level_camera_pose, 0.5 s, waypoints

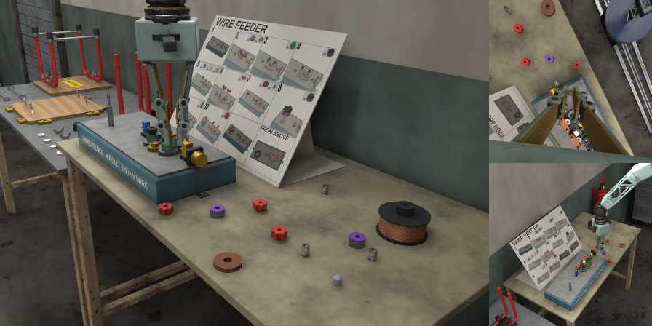R -150 332 967, 0 100 0, -100 0 -3, 14. Base. Camera 1308, 0 38 92, 100 -1 0
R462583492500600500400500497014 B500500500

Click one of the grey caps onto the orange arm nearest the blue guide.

R455581522500600500409500541000
